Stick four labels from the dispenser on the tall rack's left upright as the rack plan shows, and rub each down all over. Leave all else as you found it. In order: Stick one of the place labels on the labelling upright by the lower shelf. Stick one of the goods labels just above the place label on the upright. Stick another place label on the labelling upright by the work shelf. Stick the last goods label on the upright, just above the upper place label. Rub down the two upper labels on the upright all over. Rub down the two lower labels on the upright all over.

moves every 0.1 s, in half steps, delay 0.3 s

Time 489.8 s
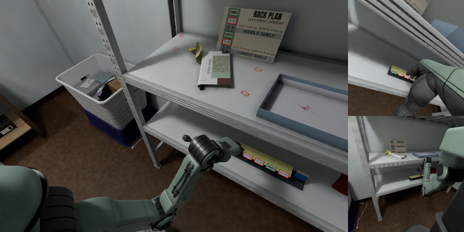C548 R529671338500600500580500560115t519487648i527625649m505626650r484626645e465684292

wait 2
Ri501500500m501500500r500488501
Ri502500500m502500500r500451492
Ri503500500m502500500r502430465
Rm502500500r503440438
Rr504472445
hold
Rr500500491
Ri500499500r500500497
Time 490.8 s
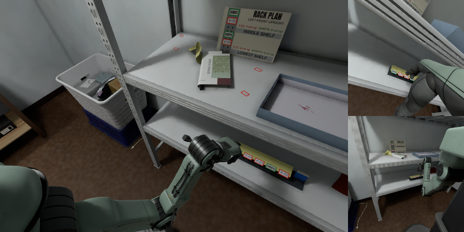C548 R529671338500600500580500560115t519487648i530625649m507626650r485554611e465684292

R502504498502506502500t500504501i500494501m500496500
R505512497505512507500t500507501i500491501m500493500
R509522496510522512500t500510501i500489500m500490500
R513530495513532515500t500510500i500489500m500489500
R515534495515536519500t500510500i500490500m500489500
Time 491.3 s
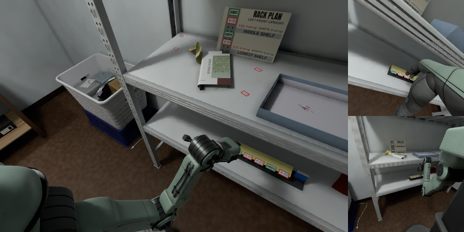C548 R529671338499600501581500559115t519488648i530623650m508625650r487548580e465684292

R517534495516538520500t500510500i500490500m500489500
R517536497516538520500t500511500i500489500m500489500
R517536497515538519500t500511500i500489500m500489500
R517536497515538519500t500511500i501489500m500489500
R517536497516536520500t500510500i500489500m500489500
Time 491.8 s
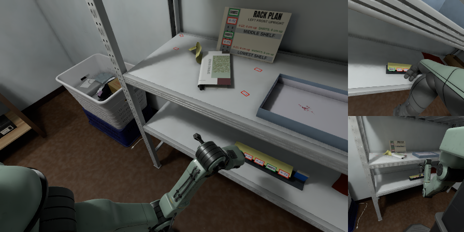C548 R532679337486598515594508533084t520503649i530605650m508608650r487548580e463685289

R516536499516536520500t500510500i500489500m500489500
R516536499516538520500t500509500i500489500m500489500
R516536499517538518500t500509500i500489500m500489500
R515534499519536518500t500510500i500489500m500489500
R516534501519536518500t500510500i500494500m500489500
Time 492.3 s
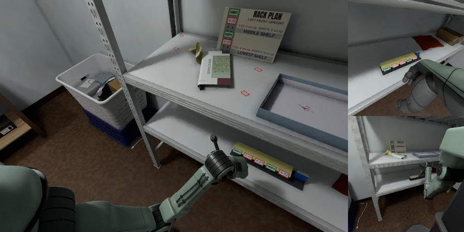C548 R536688338476590537597525501050t520520649i530587650m508591650r487548580e461687285

R518534502519536518500t500511500i500495500m500495500
R518532504519536518500t500503500i500498500m500499500
R517532506517536518500t500507498i499494498m500496498r500500499
R517532506516536520500t500501500i500499500m500498500r499500500
R519530508518538520500t500501500i500499500m500499500
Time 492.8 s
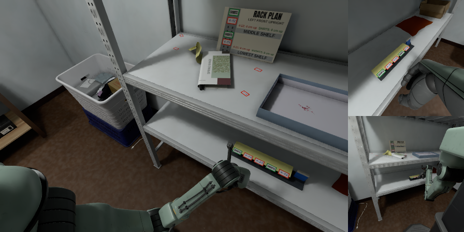C548 R541698339478577560586544475020t520534649i531574650m508574650r487548580e458689282

R520530510519538518500t501509498i500496499m500497499r500500499
R522530513517536518500t500501500i500501500m500499500r501500500
R522530515517536518500t500502500i500500499m500499500
R521528516519538518500t499497501i500504501m500501501r500500501
R523528517519538518500
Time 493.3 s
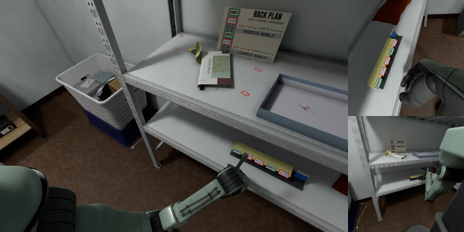C548 R547706342489561578563565458012t520540648i530570650m508572649r486548579e457689281

R523528517519536518500
R523528517519536518500
R523528519517538518500
R523528519517538516500
R523528519520538514500
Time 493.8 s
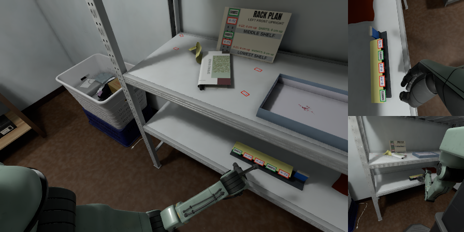C548 R554713347509546588534582454012t520540648i530572650m508572650r487548580e457689281

R523528519520538514500
R523528519519538516500
R521524518520536514500
R517522516516532511500
R514518513512526511500
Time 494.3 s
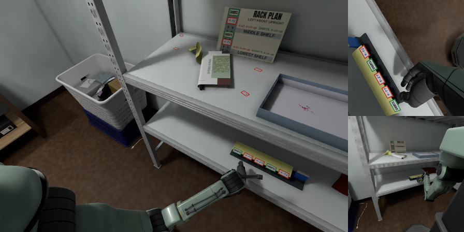C548 R562721352535533588505593463012t520540648i530572650m508572650r487548580e458689283

R512514511509520508500
R507508505505512505500
R502502502
hold
hold
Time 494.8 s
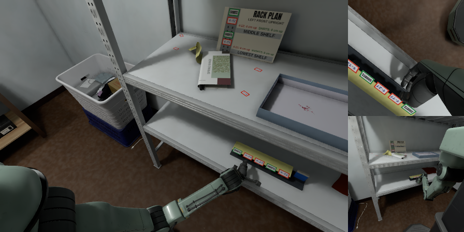C548 R567726356555526579486596478012t520540648i530572650m508572650r487548580e459688285

R502500502
R509496518
R518494534
R520496535
R513498525
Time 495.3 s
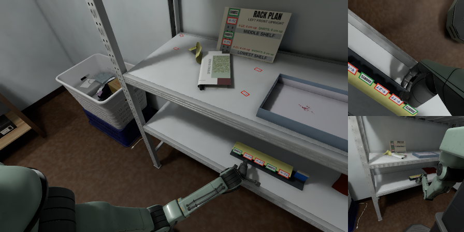C548 R568726357556526578485597479012t520540648i530572650m508572650r487548580e459688285

R509498514
R507498507
R503500505
hold
hold
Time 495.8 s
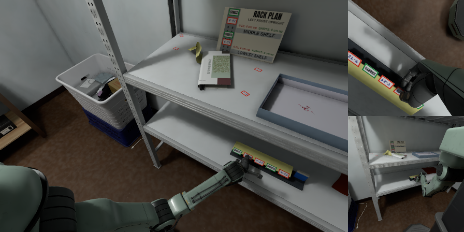C548 R572725364556526578485597479012t520540648i530572650m508572650r487548580e464685289

Rt500501500i500498500m500498500
Rt500504500i500495500m500495500
hold
Rt500504500i500495500m500495500
Rt500503500i500495500m500495500
Rt500503500i500495500m500495500
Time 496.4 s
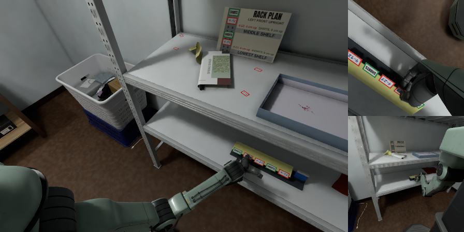C548 R572725364556526578485597479007t520542648i530569650m508569650r487548580e465684290

Rt500503500i500496500
Rt499500500i500499499m500499499
Rt500503499i500498499m500499499r500500499
R498498498t501507497i499497498m500497498r500500496
R498494498
